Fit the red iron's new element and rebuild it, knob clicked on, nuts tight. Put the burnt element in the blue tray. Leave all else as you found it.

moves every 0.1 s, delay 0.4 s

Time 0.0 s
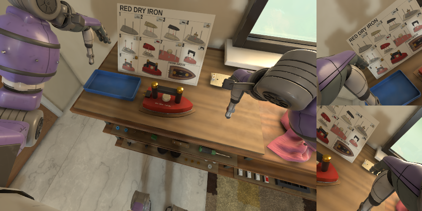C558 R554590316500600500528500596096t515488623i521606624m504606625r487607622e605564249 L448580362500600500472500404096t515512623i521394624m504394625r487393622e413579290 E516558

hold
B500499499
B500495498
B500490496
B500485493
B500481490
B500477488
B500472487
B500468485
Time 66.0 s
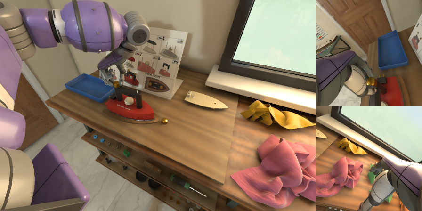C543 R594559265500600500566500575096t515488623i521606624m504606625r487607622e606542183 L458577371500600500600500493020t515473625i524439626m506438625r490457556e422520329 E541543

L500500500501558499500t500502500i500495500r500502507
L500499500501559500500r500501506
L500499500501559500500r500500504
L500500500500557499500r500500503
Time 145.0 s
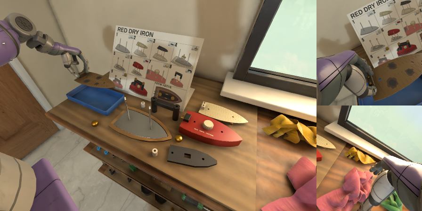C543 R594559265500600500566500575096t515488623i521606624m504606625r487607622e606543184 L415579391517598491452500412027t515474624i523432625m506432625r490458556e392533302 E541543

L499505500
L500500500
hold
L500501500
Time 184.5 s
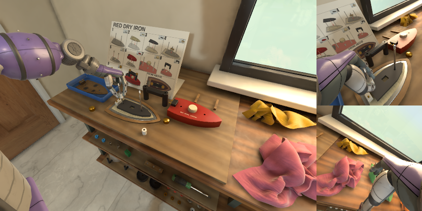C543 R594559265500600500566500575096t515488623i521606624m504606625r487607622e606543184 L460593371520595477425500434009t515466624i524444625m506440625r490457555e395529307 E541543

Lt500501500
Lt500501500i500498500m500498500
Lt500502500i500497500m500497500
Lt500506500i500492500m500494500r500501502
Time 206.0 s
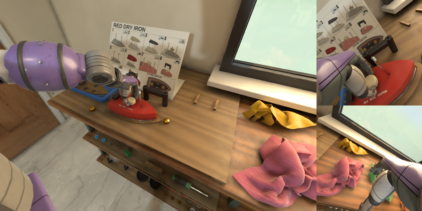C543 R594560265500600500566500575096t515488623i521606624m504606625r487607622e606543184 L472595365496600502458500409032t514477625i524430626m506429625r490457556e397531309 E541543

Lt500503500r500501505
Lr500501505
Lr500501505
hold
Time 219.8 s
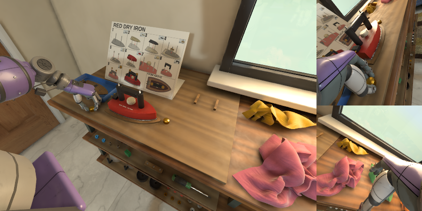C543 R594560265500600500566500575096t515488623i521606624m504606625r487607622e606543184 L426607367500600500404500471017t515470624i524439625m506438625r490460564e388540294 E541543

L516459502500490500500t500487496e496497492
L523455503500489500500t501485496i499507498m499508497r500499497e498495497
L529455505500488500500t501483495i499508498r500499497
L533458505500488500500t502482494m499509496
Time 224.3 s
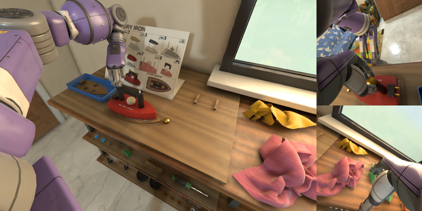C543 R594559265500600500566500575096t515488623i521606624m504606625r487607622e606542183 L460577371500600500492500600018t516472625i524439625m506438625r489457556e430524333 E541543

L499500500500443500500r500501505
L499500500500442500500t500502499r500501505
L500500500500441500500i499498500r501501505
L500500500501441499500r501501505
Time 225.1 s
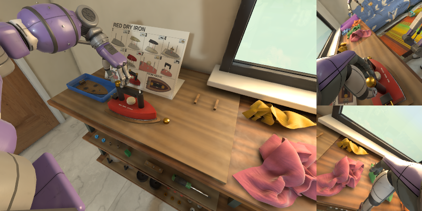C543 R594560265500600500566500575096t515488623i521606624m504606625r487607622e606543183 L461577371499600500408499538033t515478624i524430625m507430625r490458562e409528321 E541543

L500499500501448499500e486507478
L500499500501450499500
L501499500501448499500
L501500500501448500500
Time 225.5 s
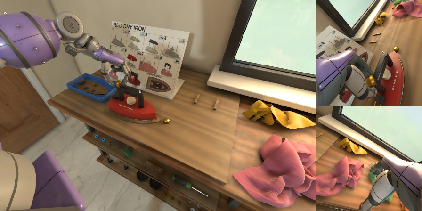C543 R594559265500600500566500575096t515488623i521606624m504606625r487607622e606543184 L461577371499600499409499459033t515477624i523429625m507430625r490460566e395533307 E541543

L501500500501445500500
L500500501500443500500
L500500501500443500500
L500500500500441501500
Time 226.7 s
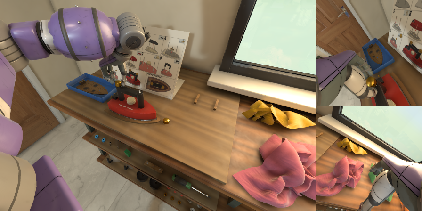C543 R594559265500600500566500575096t515488623i521606624m504606625r487607622e606542183 L461577371501600501593499463029t515476625i523432625m507431625r490460566e416526326 E541543

Lt501494498i500502499m499502498
L500501500500501500500t501487496i499504498m499504497r500500497
L500501500500509500500t502481493i499507497m499507496
L500500500500529500500t501482494r500500497
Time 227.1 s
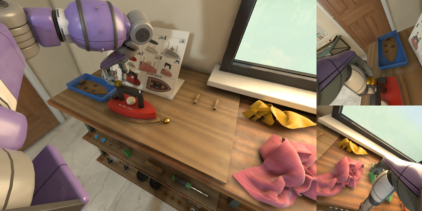C543 R594559265500600500566500575096t515488623i521606624m504606625r487607622e606542184 L460576371500600500600500493020t515472625i524437626m507437626r490460566e424520330 E541543

L500500500500547500500t501482494i499509497m500508497r500500497
L500500500500556500500t501483495r500500497
L500500500500558500500
L500500500500558500500r500500497
L500500500500559500500
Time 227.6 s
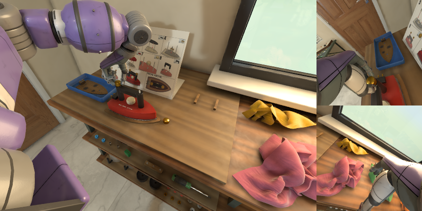C543 R594559265500600500566500575096t515488623i521606624m504606625r487607622e605542183 L460577371500600500597500475017t516470624i524437625m506438625r490460563e420521328 E541543

L500500500500559500500
L500500500500559500500r500499498
L500500500500556499500
L501500499500554499500e488498483
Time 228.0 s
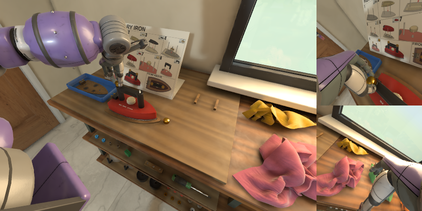C543 R594559265500600500566500575096t515488623i521606624m504606625r487607622e606542183 L460577371500600500550500413017t515470624i524437625m506438625r490460560e404529317 E541543

L501500499500553499500r500499499
L501500500500551499500
L501500500500551499500
L501500499500552500500
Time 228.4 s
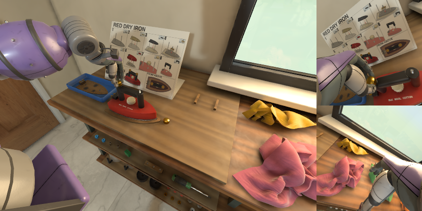C543 R594559265500600500566500575096t515488623i521606624m504606625r487607622e606542183 L460577371499600499471499404017t515470624i524437625m506438625r490459557e393537304 E541543

L501500499500555500500
L501500499500557500500
L501500499500558500500
L501500499500559500500
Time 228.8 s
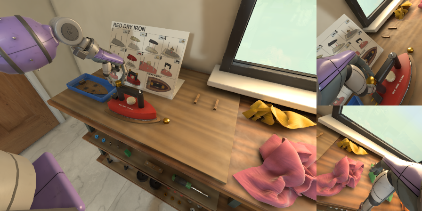C543 R594559265500600500566500575096t515488623i521606624m504606625r487607622e606542183 L460577371500600500414500449017t515470624i524438625m506438625r490458556e393534304 E541543

Re500500499 L501500499500558500500e546484536
L501500499500560501500
L500499499500559502500
Re500499500 L500500499500560502500e544491521
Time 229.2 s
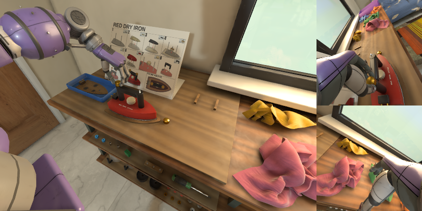C543 R594559265500600500566500575096t515488623i521606624m504606625r487607622e606542183 L460577371500600500403500526017t515470624i524438625m506438625r490458556e404530317 E541543

L500500499500545501500t500491498i499504499m500503499
Lt499500500i500499500m500499500
Lt499501500
Lt500501500i500498500m500498500
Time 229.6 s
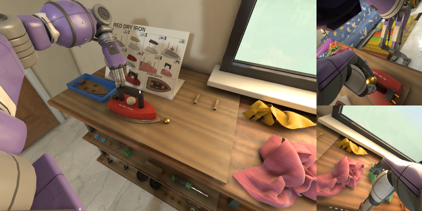C543 R594560265500600500566500575096t515488623i521606624m504606625r487607622e606543183 L461577371501600501454500589017t515470624i524438625m506438625r490458556e423525330 E541543

Lt500501500i500498500m500497500
Lt500502500i500497500m500497500
Lt500505499i500495500m500494500r500501504
Li500495500m500495500r500501505
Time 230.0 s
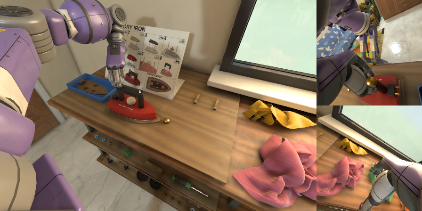C543 R594559265500600500566500575096t515488623i521606624m504606625r487607622e606542183 L461577371501600500492500600020t515473625i524437625m506437625r490458556e430523333 E541543

Lt500503499r500502506
Lt500501500r500501506
L499500499t500499500m500499500
Lr500500503
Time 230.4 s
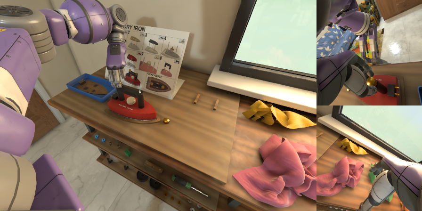C543 R594560265500600500566500575096t515488623i521606624m504606625r487607622e606542183 L461577371501600500492500600026t515475625i524434625m506434625r490458557e430523333 E541543

L500500500
hold
L500500500500496500500
L500500500500477500500
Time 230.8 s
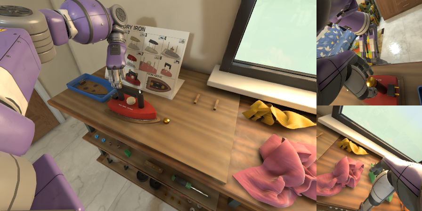C543 R594560265500600500566500575096t515488623i521606624m504606625r487607622e606542183 L460577371500600500492500600033t515478624i524430625m506430625r490460565e430523333 E541543

L500500500500456500500
L499500500499443500500
L499500500500442500500
L500500500500441499500
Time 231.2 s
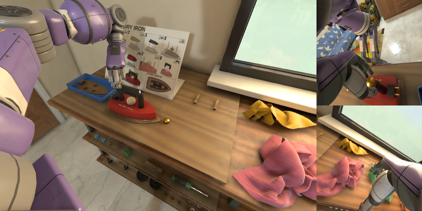C543 R594560265500600500566500575096t515488623i521606624m504606625r487607622e606542183 L460577371500600500490500599032t515477624i524430625m506429625r490460566e429523333 E541543

L500500500500441499500
L499499500500442499500
Re500500500 L500499500501442499500e463519461
L500499499501443499500
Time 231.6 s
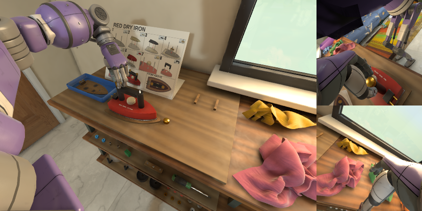C543 R594560265500600500566500575096t515488623i521606624m504606625r487607622e606542183 L460577371499600500428499570032t515477624i524430625m506429625r490460566e416526326 E541543

L501499499501445498500
L500500500501447499500
L501500500501448499500e491505485
L501499500501449499500
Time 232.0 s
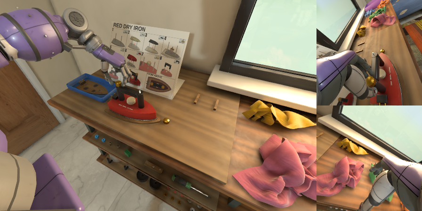C543 R594560265500600500566500575096t515488623i521606624m504606625r487607622e606542183 L460577371498600500400498494032t515477624i524430625m506429625r490460566e398532311 E541543

L501499500501449499500
L500500500500447500500
L501500501500444500500
L501500501500441500500
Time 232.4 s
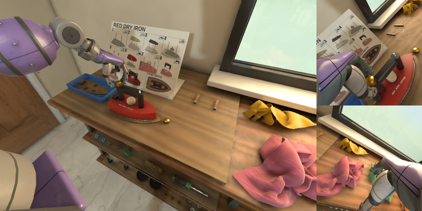C543 R594560265500600500566500575096t515488623i521606624m504606625r487607622e606542183 L460577371499600499432499426032t515477624i524430625m506429625r490460566e392536302 E541543

L500500500500442500500
L500500500500442501500
Re500499500 L500500500499441501500e544486537
L500501499499444501500t500497500i499504500m500504500
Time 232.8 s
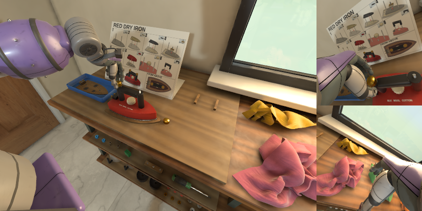C543 R594560265500600500566500575096t515488623i521606624m504606625r487607622e606542183 L460577371500600500501500400032t515477624i524430625m506429625r490460566e395533307 E541543

Re500500500 L500500499499449501500t500496500e538484524
L500501499498455501500i500504500m500504500e534480518
Re500503501 L500498500499467501500t500497500i500504500m500504500e524480511
L500499500500484501500t500497500i500504500m500504500
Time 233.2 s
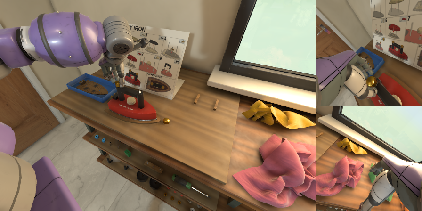C543 R594560265500600500566500575096t515488623i521606624m504606625r487607622e606542183 L460577371501600500574499433032t515477624i524430625m506429625r490460566e410528322 E541543

Lt500497500i500504500m500504500
Lt500501500i500504500m500505500
L500500500499502500500i500499500m500504500
Lm500505500
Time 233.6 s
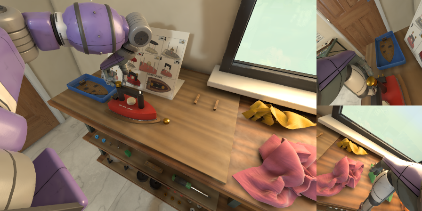C543 R594560265500600500566500575096t515488623i521606624m504606625r487607622e606542183 L460577371500600500599500490024t515473624i524435625m506434625r490460566e423521329 E541543

L500500500500516500500t500494499i499503499m500501499
L500500500500537500500t501488498i499507499m500504498r500500498
L500500500500552499500t500490498i499506499m500503498r500500497
L500500500500558499500t500490498i499506499m500504498
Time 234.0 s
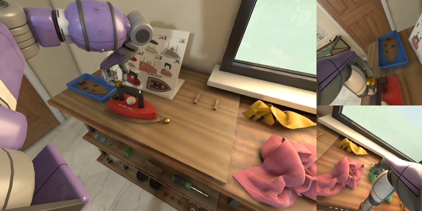C543 R594559265500600500566500575096t515488623i521606624m504606625r487607622e606543184 L460577371500600500600500492020t515473624i524437626m506439625r490460566e424520330 E541543

L501500500500559500500t500489497i499507498m500505498r500500497
L501500500501559500500t500487496i499508497m500506497r500500497
L501500500500557500500t500486496i499509497m500507497
L500500499500559500500t501485496r500500497
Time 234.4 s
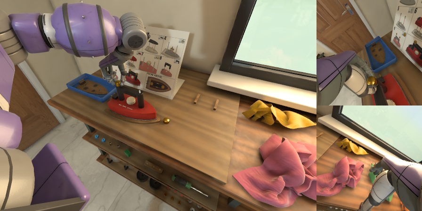C543 R594559265500600500566500575096t515488623i521606624m504606625r487607622e606543184 L460577371500600499587500451018t516471624i524437626m506439625r490460564e415523325 E541543

L500500499500557500500
L501500499500555499500r500499497
L501500499500554499500
L501500499499553499500
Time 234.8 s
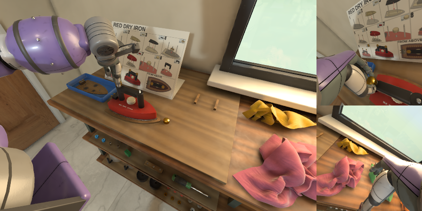C543 R594559265500600500566500575096t515488623i521606624m504606625r487607622e606543183 L460577371500600500522500402017t515470624i524438625m506439625r490460561e399533312 E541543

L500500499499551499500m499508496r500499499
L500500499500551499500
L500500499500553500500
L500500499500555500500i498509497m500507497r500499499
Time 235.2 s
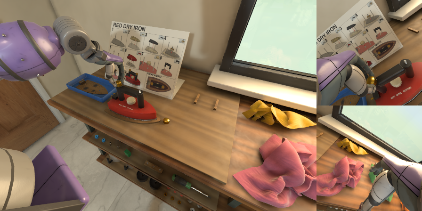C543 R594559265500600500566500575096t515488623i521606624m504606625r487607622e606542183 L460577371499600500446500416017t515470624i524438625m506439625r490459557e392537302 E541543

L501500499500557500500
L500500499500559500500
L500500499500559500500
Re500500499 L500500499500559500500e548482535
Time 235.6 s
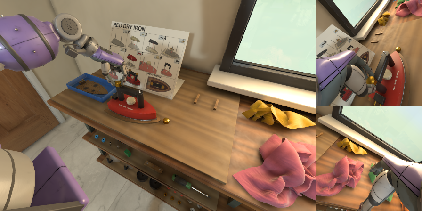C543 R594559265500600500566500575096t515488623i521606624m504606625r487607622e606542183 L460577371500600500404500474016t515470624i524438625m505439625r490458557e395534307 E541543

L500500499500558501500
L500500500501559501500
L500500499500555501500t502488496i499507498m500506498e539492517
L499500500500537501500t501495499i500503499m500502499
